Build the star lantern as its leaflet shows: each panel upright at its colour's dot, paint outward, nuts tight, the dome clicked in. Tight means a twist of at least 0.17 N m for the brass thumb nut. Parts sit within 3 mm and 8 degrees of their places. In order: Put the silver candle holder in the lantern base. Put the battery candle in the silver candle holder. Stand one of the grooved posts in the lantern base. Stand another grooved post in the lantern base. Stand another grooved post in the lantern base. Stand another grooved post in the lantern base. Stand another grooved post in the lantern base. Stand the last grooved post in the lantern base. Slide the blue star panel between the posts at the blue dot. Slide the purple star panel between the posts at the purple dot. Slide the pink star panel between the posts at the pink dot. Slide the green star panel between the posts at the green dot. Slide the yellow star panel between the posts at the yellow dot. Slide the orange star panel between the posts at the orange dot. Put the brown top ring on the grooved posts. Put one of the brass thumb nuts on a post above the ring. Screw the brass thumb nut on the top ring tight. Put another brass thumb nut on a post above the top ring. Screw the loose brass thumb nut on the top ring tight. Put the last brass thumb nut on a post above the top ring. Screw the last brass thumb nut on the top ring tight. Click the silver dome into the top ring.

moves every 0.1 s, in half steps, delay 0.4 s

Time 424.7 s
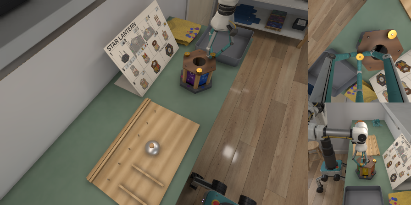C558 R555638397500600500404500528019t500485699i514509699m485508699e635556358

R500498498500494500500t500499500i500501500m499500500
R500498498500488500500t500499500i501501500m499501500
R500498498500462500500t500498500i502501500m498501500
R500498498500418500500t500497500m498501500
R500496498500378500500t500497500i502501500m498501500
R500496496500354500500t500496500
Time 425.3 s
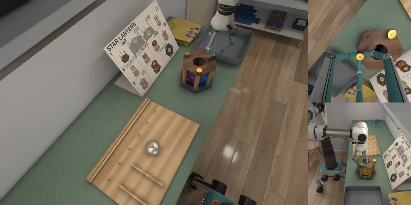C558 R555638397500600500404500527022t500484699i516510700m484509699e635556358

R500496498500346500500m499501500
R498496498500344502500i501500500
R498496498500344502500
R498496498500342502500
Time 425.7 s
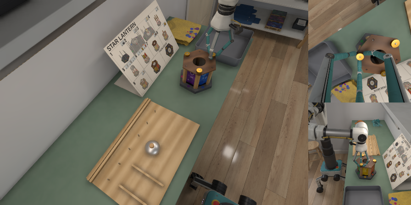C558 R555638397500600500400500491028t500481699i518511700m482510699e635556358

R498498496502342500500
R500498496502342500500
R500498496500344500500
R500496496500344500500
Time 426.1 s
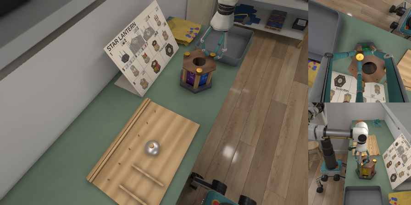C558 R555638397500600499443499418031t500478699i519511700m481511700e635557358

R498496496500344500500
R498496496500342502500
R500496496500342502500
R500498496500342502500
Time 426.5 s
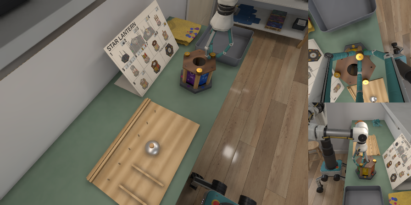C558 R555638397500600500527500404031t500478699i519511700m481511700e635557358

R500498496500344500500
R501498494500344500500
R500496496500344500500
R502496496500342502500
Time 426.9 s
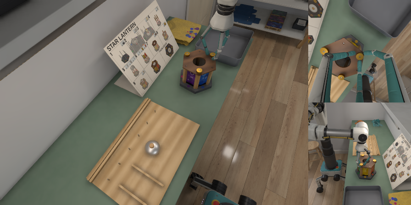C558 R554638397500600500592500460031t500478699i519511700m481511700e635557358

R502496496500342502500
R502498496500342502500
R500496496500344500500
R500496498500344500500
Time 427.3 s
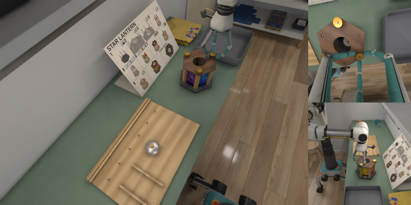C558 R554638397501600500589500545031t500478699i519511700m481511700e635557358

R502496498500344500500
R502498498500342502500
R502498498500368502500
R500498496500416500500
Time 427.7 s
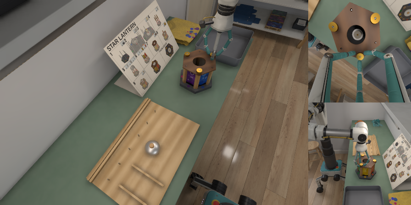C558 R555638396500600500522500598031t500478699i519511700m481511700e635556358

hold
hold
R500496498
hold
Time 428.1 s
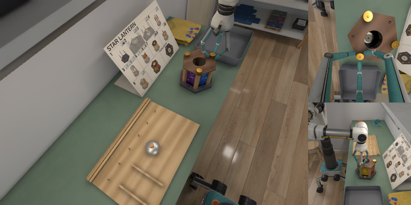C558 R555638397500600500440500580031t500478699i519511700m481511700e635556358

Rt500502500i497498500m503499500
R500496496500502500500t500504500i495497500m504498500
R500496496500504500500t500504500m504497500
R500496496500506500500t500504500i495497500m504497500
R502496496500514500500t500504500i500500499m501500500
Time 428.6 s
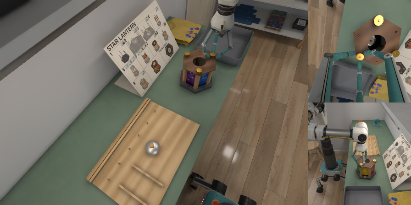C558 R555638397500600500427500569031t500478699i519511700m481511700e635556358

R502496496500554500500t500504500i500500499
R500496496502600500500t500501500i496498499m503498499
R498496496502636500500t500503498i489494497m508493497
R498496498502652500500t500508497i483492495m514491495
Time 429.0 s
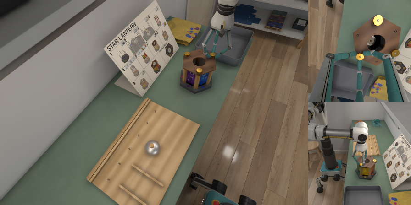C558 R555638397500600500429500570023t500483699i516509700m484509700e635556358

R500496498500656500500t500507498i486496496m511493496
R500496498500658500500t500508498i485497496m512493496
R500496498500658500500t500509497i483497495m513492495
R500498498500658500500t500510496i481496494m515492494
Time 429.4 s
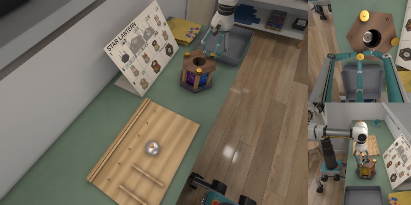C558 R555638396500600500465500594021t500484699i516507700m485509700e635556358

R500498498500658500500t500510497
R502496498500658500500i482496494
R502496498500658498500
R502496498500658498500
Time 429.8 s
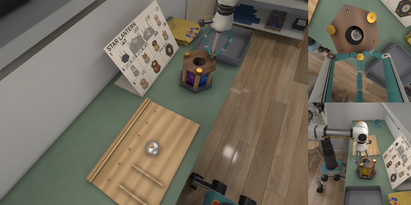C558 R554638396500600500550500587020t500485699i516506700m486508700e635556358

R502498498500658498500i481497494
R502496496500658500500
R502496496500658500500
R502496496500658500500
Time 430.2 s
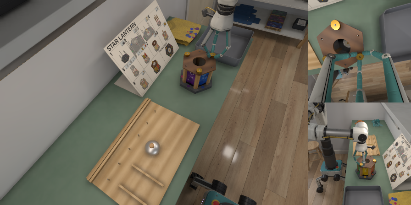C558 R554638397500600500599500516019t500485699i515506700m486508700e635557358

R502498496500658498500
R502498496500658498500
R503498494500658498500
R503496494500658500500
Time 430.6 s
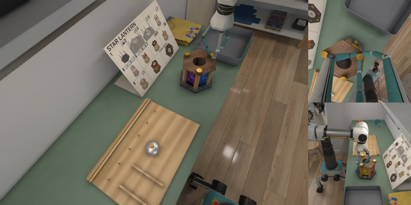C558 R554638397500600500575500434019t500485699i515507700m485508700e635557358

R503496494500658500500t500509497i482497494
R501496494500658500500
R500496496500658500500
R500496496500658500500
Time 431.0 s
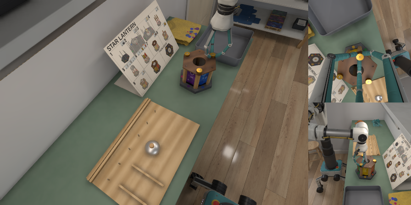C558 R555638397500600500496500400019t500485699i514507700m485508700e635557358

R500496496500658500500
R500496496500650500500
R500496498500608500500
R500496498500560500500t500508497m517494494
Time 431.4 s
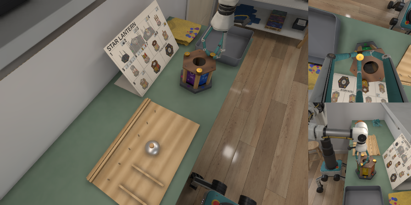C558 R555638397500600500420500440019t500486699i514508700m484508700e635556358

hold
hold
hold
hold
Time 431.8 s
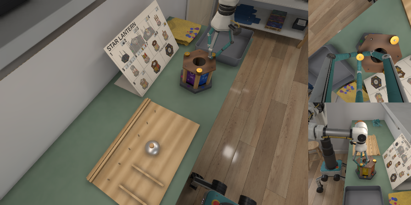C558 R555638397500600500402500518019t500486699i514509700m484508700e635556358

R500496498500498500500t500504499i491498497m509497497
R500496498500496500500t500501500i500500501m500500501
R498498498500490500500t500499500i501500500m499500500
R498498498500480500500t500498500i501501500m499501500
R500498498500440500500t500498499i501501499m498501499
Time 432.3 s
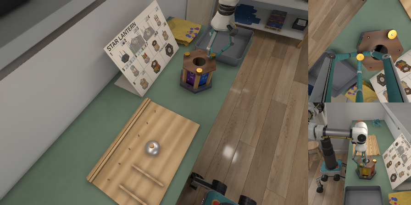C558 R555638397500600500404500528019t500486698i514509700m485508700e635556358

R500498498500398500500t500498500i502502500m498502500
R500496496500364500500t500497500i502502500m497502500
R500498496502350500500t500497501i502501500
R500498498502344500500t500497501m499501500
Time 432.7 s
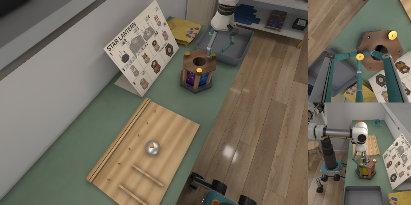C558 R555638397500600500403500523023t500484699i517509700m483509700e635556358

R500498498500344502500
R498496498500342500500
R498496496500344500500t500499500
R498496496500342500500
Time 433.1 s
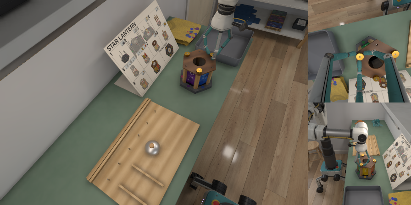C558 R555638397500600500408500460030t500480699i519511700m480511700e635556358

R498496496500344500500
R498498496500344502500
R500498496500344502500
R500498496500342502500
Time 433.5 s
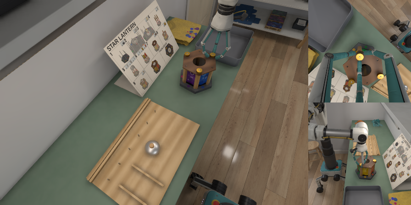C558 R555638397500600500473500404032t500478699i519511700m480511700e635557358

R500496496500342500500
R500496496502342500500
R500496496500344500500
R500496496500344502500
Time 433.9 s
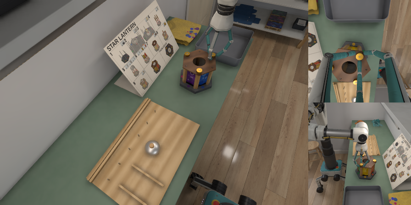C558 R554638397500600499557499418032t500478699i519511700m480511700e635557358

R500496496500344502500
R500498496500342502500
R502498496500342500500
R502498496500344500500
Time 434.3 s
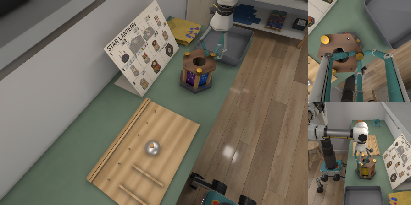C558 R555638397501600500600499492032t500478699i519511700m480511700e635557358

R502498496500344500500
R500496496500344502500
R500496496500342502500
R502496498500342500500
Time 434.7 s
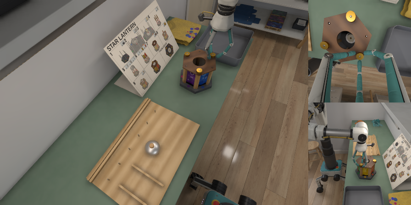C558 R555638397500600500569500572032t500478699i519511700m480511700e635556358

R502496498500352500500
R502496498500392500500
hold
hold
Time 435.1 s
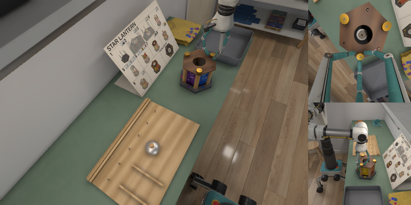C558 R555638396500600500489500599032t500478699i519511700m480511700e635556358

hold
hold
hold
R500498498t500505500i495497500m505497500
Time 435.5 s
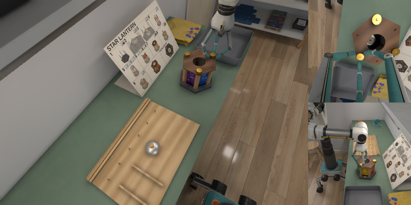C558 R555638396500600500429500571032t500478699i519511700m480511700e635556358

R500498498502504500500
R500498498502506500500t500505500i495497500m505497500
R500496498500516500500t500505500i499500499m505497499
R500496498500554500500t500505500m501500499
R500496498500600500500t500502499i494497498m504498498
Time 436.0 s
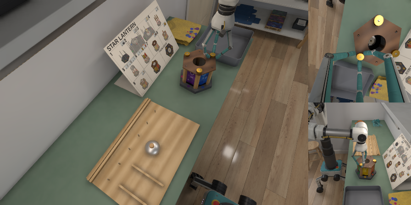C558 R555638397500600500428500569026t500481699i517510700m483510700e635556358

R498498496500636500500t500505498i487494497m509494497
R498498496500652500500t500509496i484492495m512492496
R498498496500656500500i485494495
R500498496500656500500t500510497i484493495m513492496
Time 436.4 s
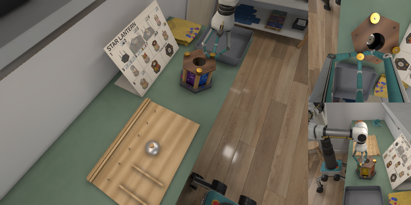C558 R555638397500600500440500580022t500484700i517509700m485509700e635556358

R500498498500658500500i484493494m513492495
R500496498500658500500
R500498498500658498500t500511496
R500498498500658498500
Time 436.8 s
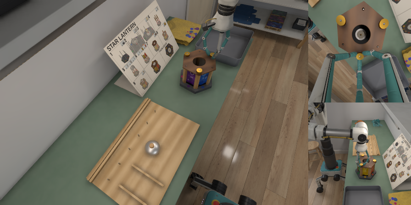C558 R555638397500600500519500598019t500485699i516508700m486508699e635556358

R500498498500658498500
R500496498500658500500
R500496498500658500500
R502496500500658500500
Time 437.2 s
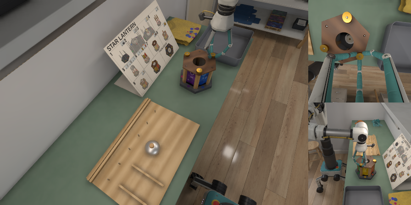C558 R555638397500600500588500547019t500484699i515507699m487507699e635556358

R502498500500658498500
R502498498500658498500
R502498498500658498500
R502496498502658498500
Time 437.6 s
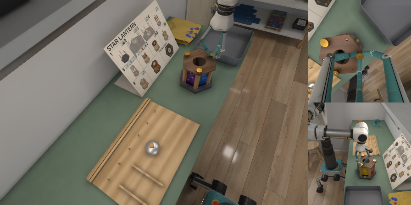C558 R554638397500600499592500462019t500484699i515507699m486507699e635557358

R502496498502658500500
R502498496500658500500
R504498496500658500500
R504498496500658500500
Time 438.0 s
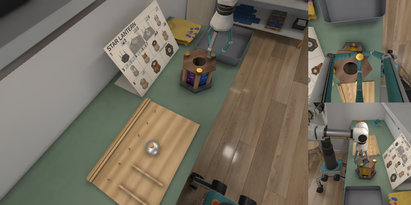C558 R554638397500600499529499404019t500485699i515508699m486508699e635557358

R502496496500658498500
R502496496500658498500
R502498496500658500500
R502498496500650500500
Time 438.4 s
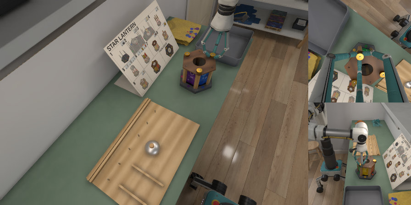C558 R555638397499600500444500417019t500485698i515508699m486508699e635556358

R502496496500608500500
R500496496500560500500t500509497i485492495m514490495
hold
hold
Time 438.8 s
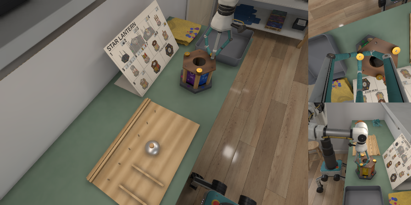C558 R555638397500600500400500491019t500486698i515508699m486508699e635556358

hold
hold
R500498496500498500500t500505499i492496498m507495498
R500498496500496500500t500501500i500500501m500500501
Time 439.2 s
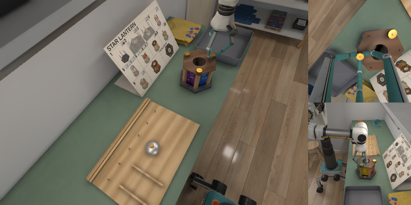C558 R555638397500600500404500528019t500485698i515508699m486508699e635556358

R500498496500490500500t500499500i501500500m499500500
R500498496500480500500t500498500i501501500m499501500
R500498498500440500500i502501499m499501499
R500496498500398500500t500497500m498501500
R500496498500364500500i502501500m498501500
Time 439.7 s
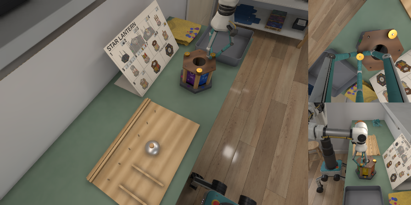C558 R555638397500600500404500527021t500485699i516509700m485509700e635555358

R500496498500350500500m498501500
R500496498500344500500t500498500i501501500m498501500
R498496498500344500500
R498496498500344502500t500498501
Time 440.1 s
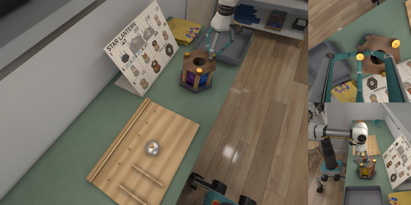C558 R555638397500600500400500491027t500481699i518510699m483510700e635556358

R498498498500344502500
R498498496500342502500
R498498496502342500500
R498496496502342500500
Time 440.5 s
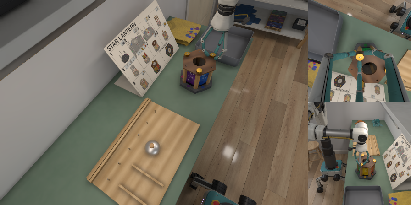C558 R555638397500600500443500418031t500479699i519511699m481511700e635556358

R500496496502344500500
R500496496500344500500
R500498496500344500500
R500498496500342502500
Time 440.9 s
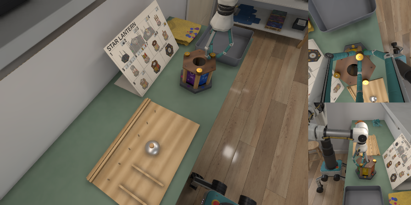C558 R555638397500600500527500404031t500478700i519511699m481511700e635557358

R500498496500342502500
R500496496500344500500
R501496494500344500500
R500496496500344500500
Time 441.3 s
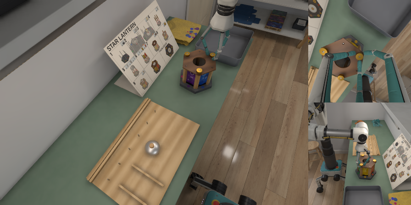C558 R555638397501600500591499460031t500478700i519511699m481511700e635557358

R502498496500342500500
R502498496500342500500
R502498496500344500500
R502496496500344500500
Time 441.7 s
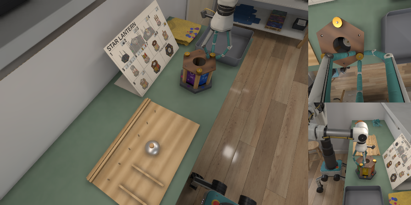C558 R554638397500600500589500545031t500478700i519511699m481511700e635557358

R502496498500344502500
R502496498500342500500
R502496498500350500500
R500496498500392500500
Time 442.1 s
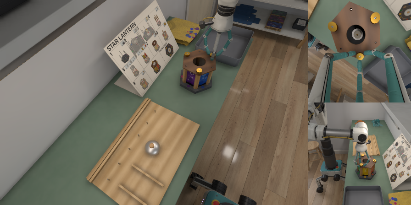C558 R555638397500600500522500598031t500478700i519511699m481511700e635556358

R500498498500440500500
hold
hold
hold
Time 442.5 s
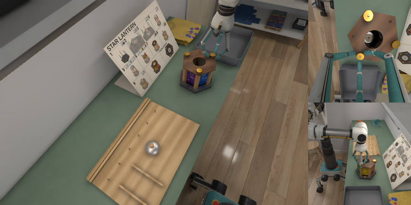C558 R555638397500600500440500580031t500478700i519511699m481511700e635555358

R500496496
R500496496500502500500t500506500i496498500m505497500
R500496496500504500500
R500496498500506500500t500506500i496498500m505497500
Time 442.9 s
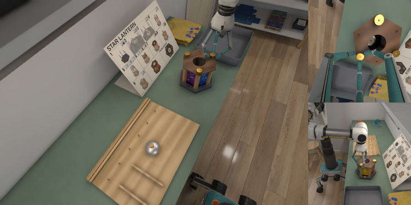C558 R555638397500600500427500569031t500478700i519511699m481511700e635555358

R500496498500506500500t500506500i499500500m505497500
R500496498500532500500t500501499m502499499
R498496496500578500500t500505498i493496498m507496497
R498496496500620500500t500509496i487493495m511493495
R498496496500646500500i488494496m509493496
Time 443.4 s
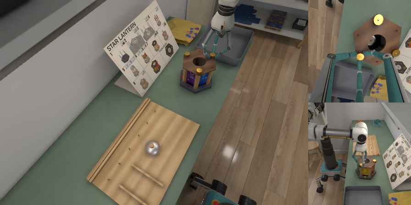C558 R555638397500600500429500570022t500484700i517510700m485509700e635555358

R498496496500654500500
R498496496500658500500m510493496
R498496498500658500500t500510497i487494496m512492496
R498496498500658500500t500511497i486493495m513491495
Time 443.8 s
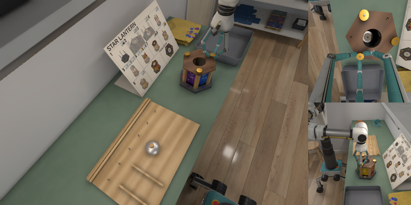C558 R555638397500600500465500594020t500485699i516508699m487509699e635556358

R500496498500658498500
R500496498500658498500i486493495
R500496500500658498500
R500496500502658500500
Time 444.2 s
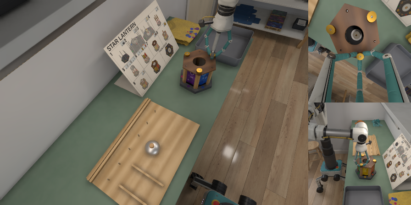C558 R555638396500600500550500586019t500485699i516509699m486508699e635556358

R502496500502658500500
R502496498502658498500
R502496498500658498500
R502496498500658498500
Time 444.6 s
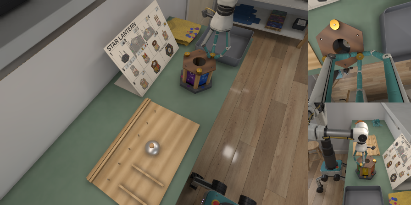C558 R554638397500600499599500516019t500485699i515508699m486508699e635557358

R502496498500658500500
R504496498500658500500
R504496498500658500500
R504496496500658500500
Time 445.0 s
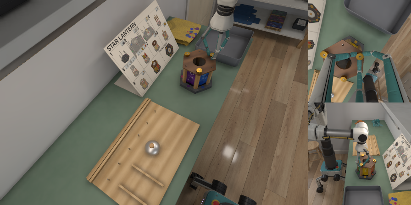C558 R554638397500600500575500433019t500485699i515508699m486507699e635557358

R504498496500658498500
R502496496500658498500
R502496496500658498500t500511496i488492495
R503496494500658500500
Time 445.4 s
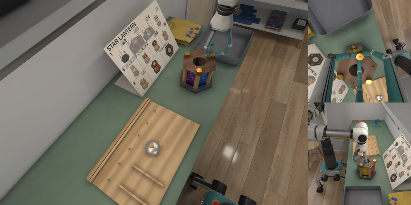C558 R554638397500600500495500400019t500485699i515509699m486508700e635556358

R503496494500658500500
R503496494500658500500
R501496494500630500500
R500496496500584500500
